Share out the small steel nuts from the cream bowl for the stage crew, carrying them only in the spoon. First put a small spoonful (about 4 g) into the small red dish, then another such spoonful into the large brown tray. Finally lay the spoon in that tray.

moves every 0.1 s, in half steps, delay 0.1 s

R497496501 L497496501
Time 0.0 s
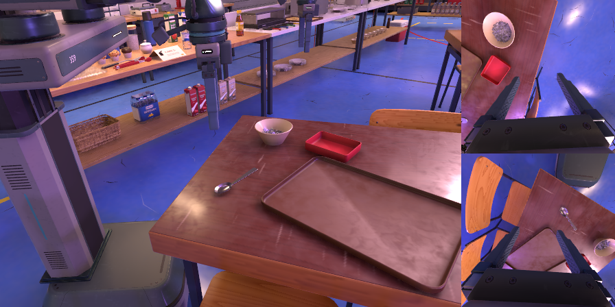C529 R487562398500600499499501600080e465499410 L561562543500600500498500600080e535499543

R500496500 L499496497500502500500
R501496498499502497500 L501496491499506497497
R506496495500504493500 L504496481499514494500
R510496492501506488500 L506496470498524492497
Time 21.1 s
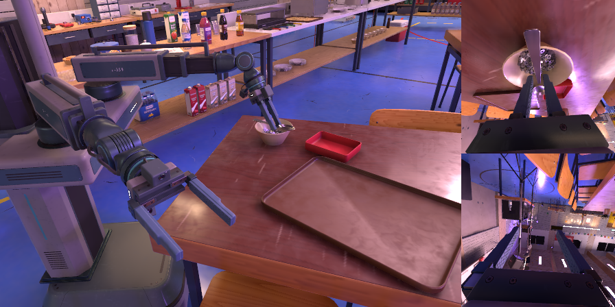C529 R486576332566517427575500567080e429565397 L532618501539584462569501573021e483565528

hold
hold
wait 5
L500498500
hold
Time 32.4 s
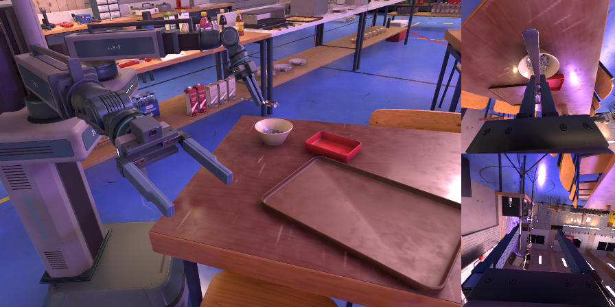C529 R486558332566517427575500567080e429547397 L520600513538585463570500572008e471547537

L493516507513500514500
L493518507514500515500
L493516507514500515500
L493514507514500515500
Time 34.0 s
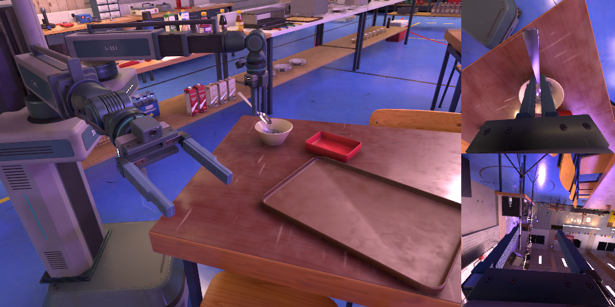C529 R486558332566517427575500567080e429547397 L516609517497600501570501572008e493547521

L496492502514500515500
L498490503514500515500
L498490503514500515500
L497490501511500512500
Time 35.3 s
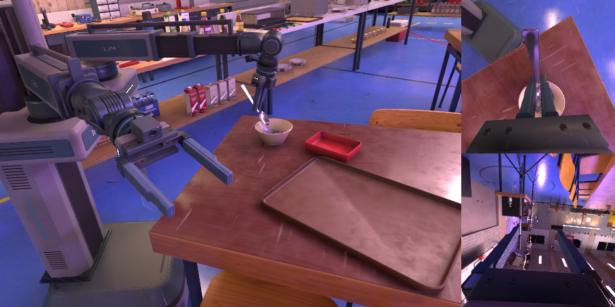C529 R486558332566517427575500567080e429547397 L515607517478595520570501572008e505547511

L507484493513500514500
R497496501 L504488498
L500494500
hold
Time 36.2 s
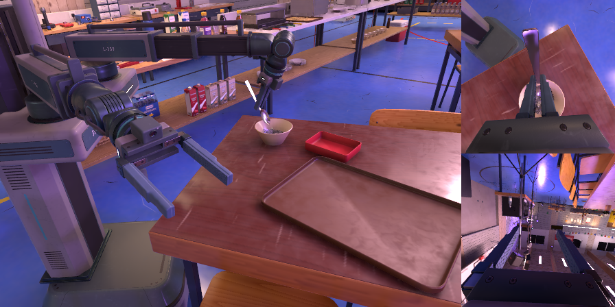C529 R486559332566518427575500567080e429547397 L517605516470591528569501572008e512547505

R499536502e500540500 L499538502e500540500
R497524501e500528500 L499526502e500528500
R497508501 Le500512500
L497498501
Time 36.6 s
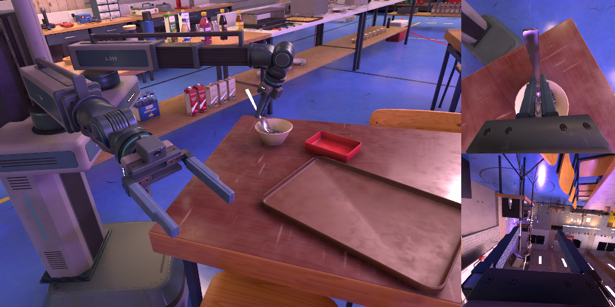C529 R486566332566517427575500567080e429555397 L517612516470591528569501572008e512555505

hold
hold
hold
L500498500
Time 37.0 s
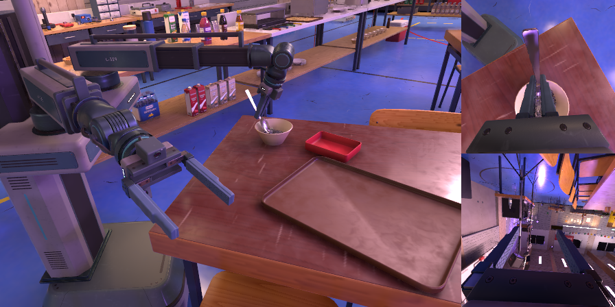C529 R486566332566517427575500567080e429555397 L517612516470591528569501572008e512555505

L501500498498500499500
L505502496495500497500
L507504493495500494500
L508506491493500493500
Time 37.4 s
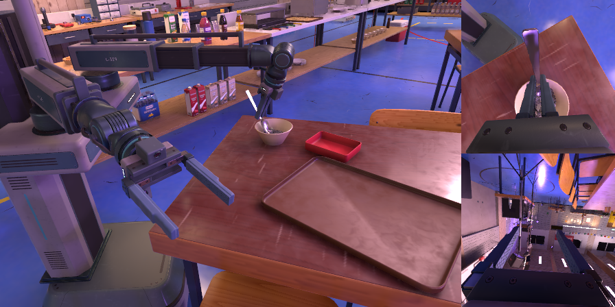C529 R486566332566518427575500567080e429555397 L517613515471592527569501572008e512555505

L510508490491500492500
L510508492488500489500
L510510492487500486500
L507508493487500486500
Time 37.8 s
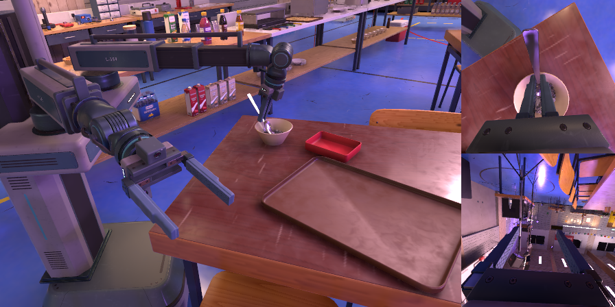C529 R486566332566518427575500567080e429555397 L520615513476595521570502572008e510555506

L506508495487500486500
L505506496487500486500
L502506497487500486500
L502504497486500485500
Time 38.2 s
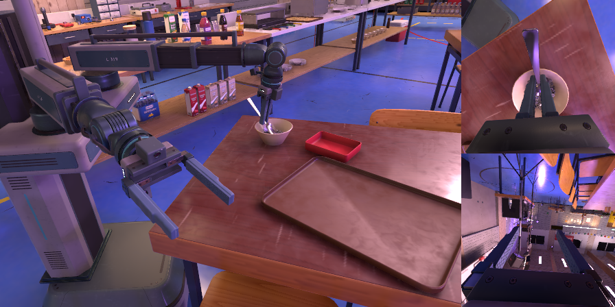C529 R486566332566517427575500567080e429555397 L521617511486598512570501572008e506555510

L502502497487500486500
L502502497487500486500
L501500498489500488500
L500498500491500489500
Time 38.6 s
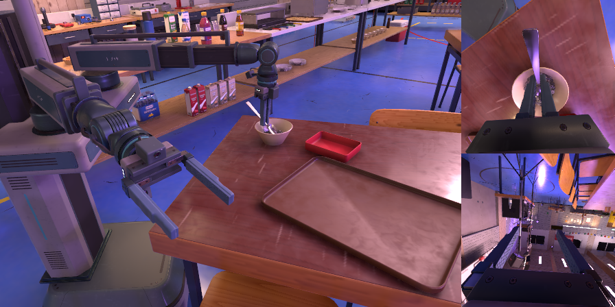C529 R486566332566517427575500567080e429555397 L522618511496600503570501572008e500555514

L500498500490500490500
L500498500490500490500
L500496500490500490500
L500496500492500490500
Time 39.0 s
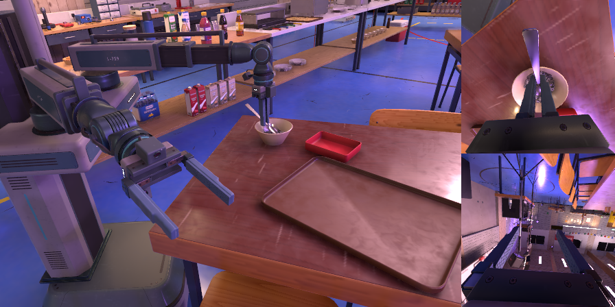C529 R486566332566517427575500567080e429555397 L522618510503600496570501572008e496555518

L500496500492500490500
L500494500491500492500
L500494500490500490500
L500494500490500490500
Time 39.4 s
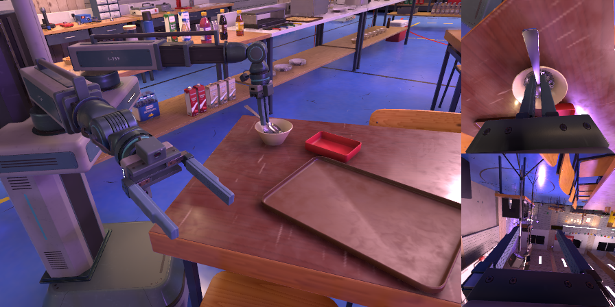C529 R486566332566517427575500567080e429555397 L523617510510599489570501572008e492555521

L498492499492500490500
L499492502492500490500
L496490502490500490500
L496488502488500489500
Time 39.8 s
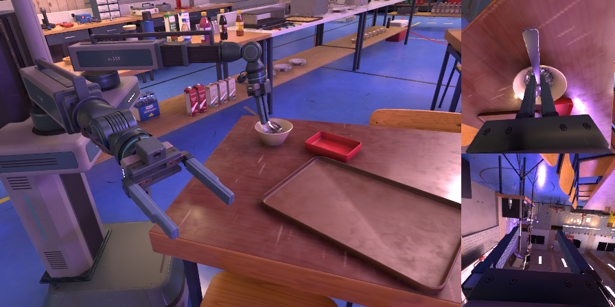C529 R486566332566517427575500567080e429555397 L523616510517597483570500572008e488555524

L495486504486500485500
L494482505486500485500
L493482507486500485500
L493480507487500484500
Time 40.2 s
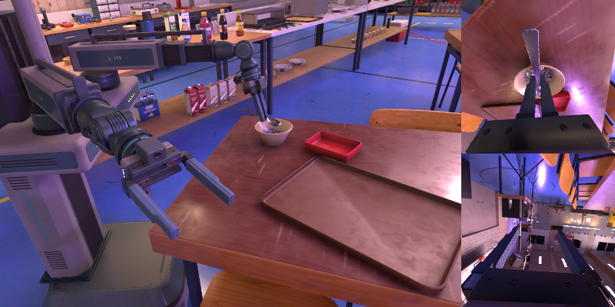C529 R486566332566517427575500567080e429555397 L522614510526593474570501571008e481555530

L492478509485500483500
L492478509486500485500
L493480507487500486500
L494484505491500492500
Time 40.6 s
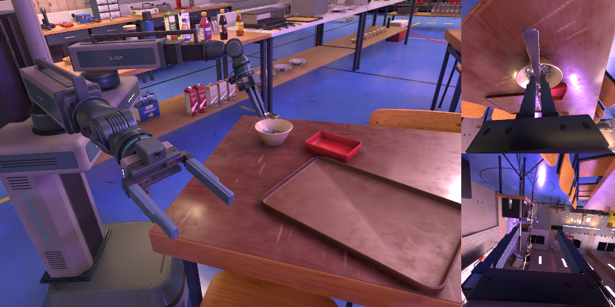C529 R486566332566517427575500567080e429555397 L521610512536587465570500571008e474555535

L496490502495500494500
L499494502
L497496501498500499500
L497498501
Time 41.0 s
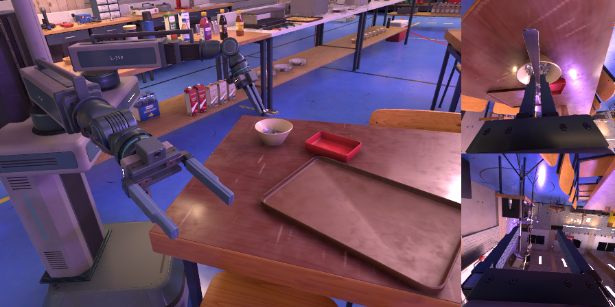C529 R486566332566517427575500567080e429555397 L520607513540583462570500572008e470555538

hold
hold
R499496502 L499498502
R499486502e500490500 L499488502e500490500
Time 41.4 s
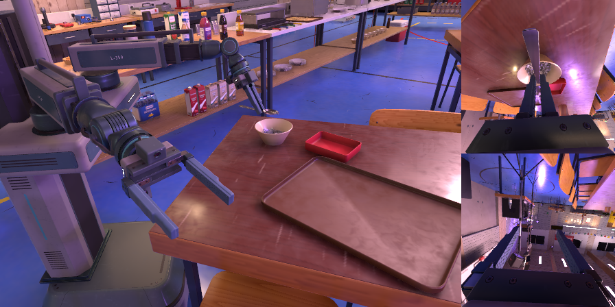C529 R486566332566517427575500567080e429555397 L520607512540583461570500572008e470555538

R499472502e500476500 L499474502e500476500
R497462501e500466500 L499462502e500466500
R497466501e500468500 L499466502e500468500
R499480502e500482500 L499480502e500482500
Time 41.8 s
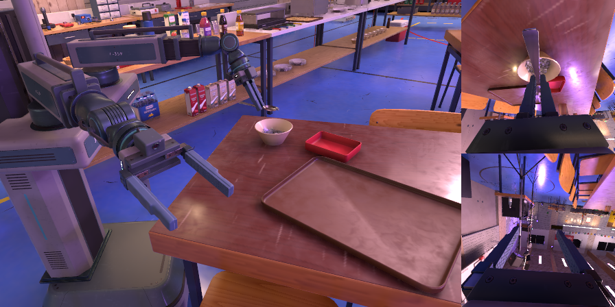C529 R486562332566517427575500567080e429551397 L520603513540583461570500572008e470551538

R499492502
hold
L498498499
hold
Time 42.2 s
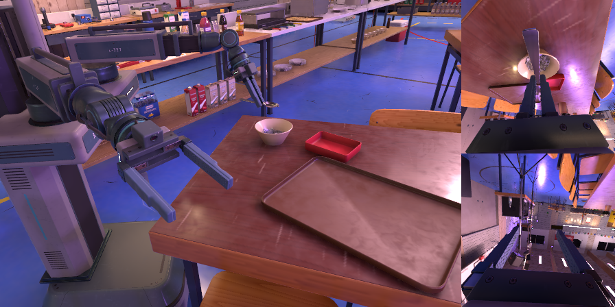C529 R486560332566517427575500567080e429549397 L520601513540583461570500572008e470549538

hold
L498500503502502501500
L499504504504506505500
L503512507509514508500
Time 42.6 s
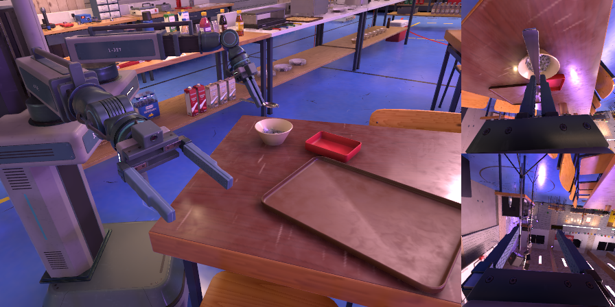C529 R486560332566517427575500567080e429549397 L520601513539584461571500571008e470549538

L505518511514520512500
L506522512519524515500
L506522512522524518500
L506522512525524517500
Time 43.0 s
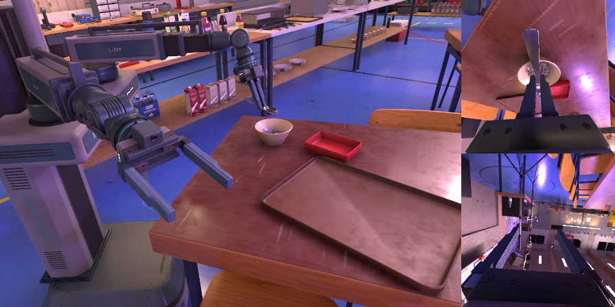C529 R486560332566517427575500567080e429549397 L521606515525591466580500559008e479549537

L506520509526522518500
L503518507529520518500
L504514505530516516500
L501510503532510517500
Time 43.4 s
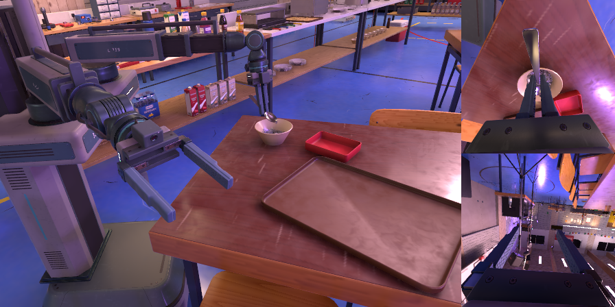C529 R486560332566518427575500567080e429548397 L523610516508598483589500546008e491548531

L497504501534504518500
L494498501535500517500
L495492504535500517500
L495486507535500517500
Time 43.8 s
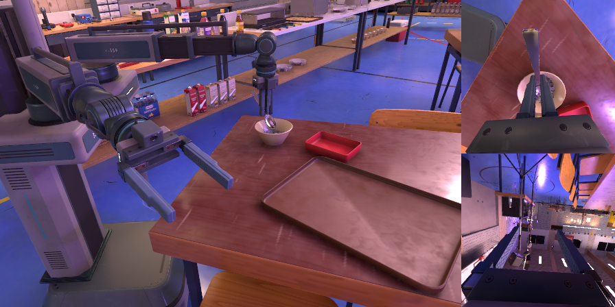C529 R486560332566518427575500567080e429548397 L522611516495600508590501543008e500548518

L495480507535500517500
L497476508533500516500
L497474508529500515500
L497476508524498512500
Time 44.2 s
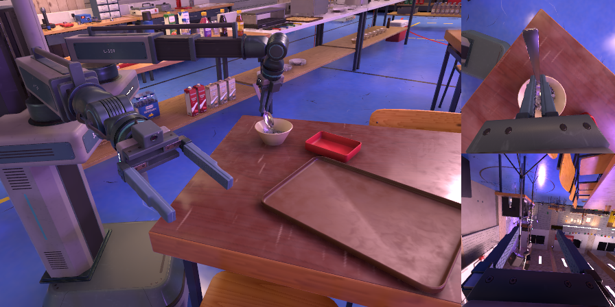C529 R486560332566518427575500567080e429548397 L522607518484593532590501544008e507548506

L497482505516500509500
L498490503
L499496502502500501500
hold
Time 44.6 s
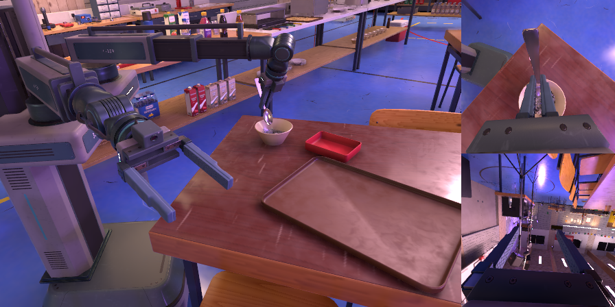C529 R486560332566518427575500567080e429548397 L522604519479589540590502544008e511548501

hold
R499500502 L497502501
R499512502e500516500 L497512501e500516500
R497526501e500530500 L499526502e500530500
R497534501e500538500 L499536502e500538500
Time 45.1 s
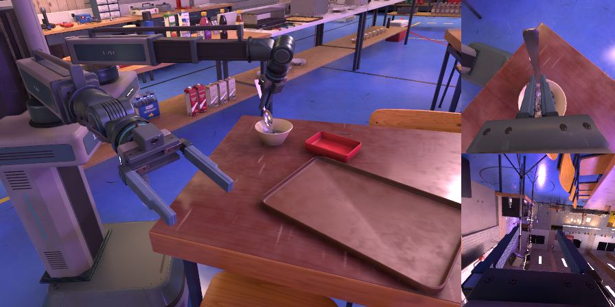C529 R486562332566518427575500567080e429550397 L522606518479589540590502544008e511550501

R498530503e499534502 L499530502e500534500
R498514503e499518502 L499514502e500518500
hold
hold
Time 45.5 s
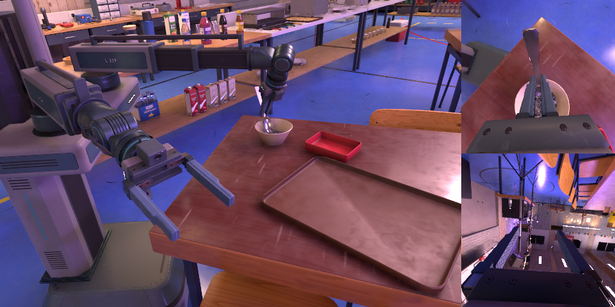C529 R486567332566517427575500567080e429556397 L522612519479589541590502544008e511556501

hold
hold
hold
L498500499498500499500
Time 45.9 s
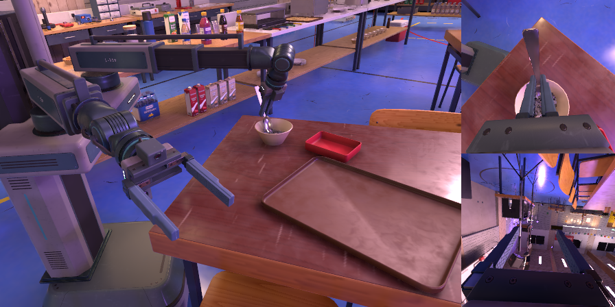C529 R486567332566518427575500567080e429556397 L522612519479589541590502544008e511556501

L499502497495500497500
L502506497492500494500
L503510495487500494500
L503512492486500493500
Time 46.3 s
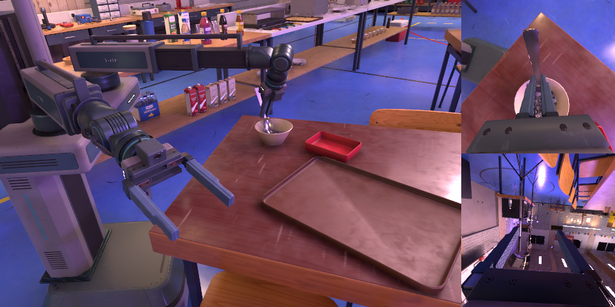C529 R486567332566518427575500567080e429556397 L522613518481591537590501544008e510556502

L504512491484500491500
L505512489484500491500
L506510487482500490500
L504510488482500490500
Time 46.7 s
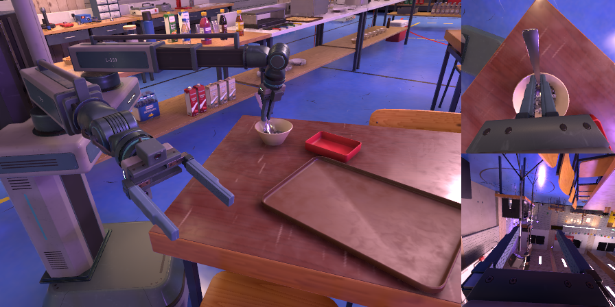C529 R486567332566518427575500567080e429556397 L524616515487596526590501544008e508556506

L503508492481500492500
L502506494481500492500
L502504494484500491500
L501502496484500491500
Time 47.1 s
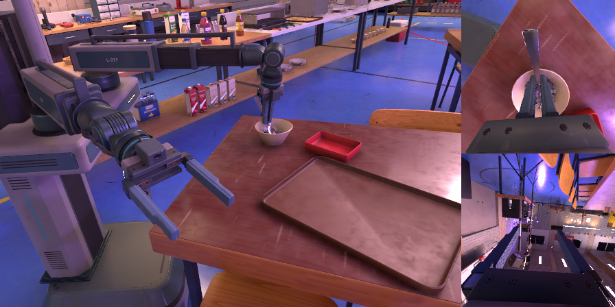C529 R486567332566518427575500567080e429556397 L524618514492599513590501544008e505556511

L502502497482500490500
L501500498484500491500
L499498497486500493500
L499498497487500494500
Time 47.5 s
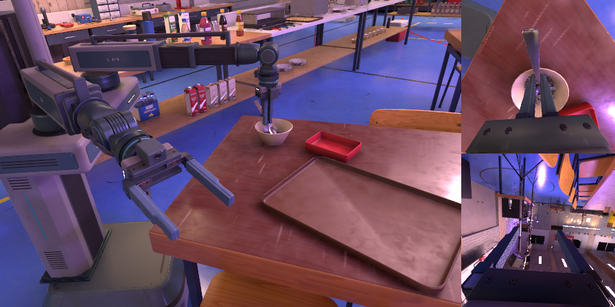C529 R486567332566518427575500567080e429556397 L525619513499600502590500544008e502556516

L498496499487500494500
L500496500487500494500
L500496500487500494500
L500494500487500494500
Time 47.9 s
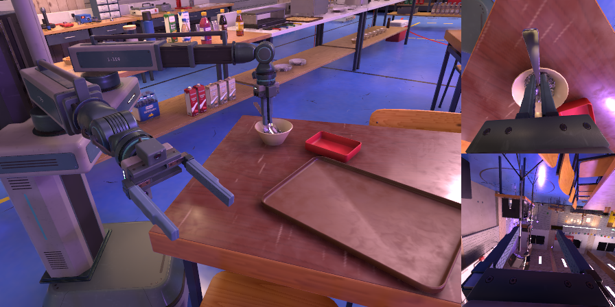C529 R486567332566518427575500567080e429556397 L525618512503600493590500544008e499556521

L498494499487500494500
L498494499487500494500
L498492499489500495500
L500492500487500494500
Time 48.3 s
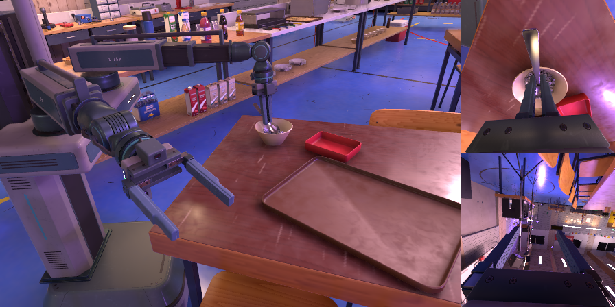C529 R486567332566518427575500567080e429556397 L525618512507598484590500544008e496556525

L500492500487500494500
L499490502487500494500
L498488503486500493500
L494484508482500490500
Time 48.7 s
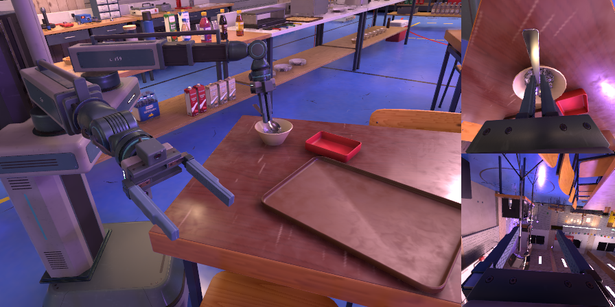C529 R486567332566518427575500567080e429556397 L525616512512596474590500544008e494556530

L492482512481502489500
L490480515481500489500
L490480518481500492500
L490478518481500492500
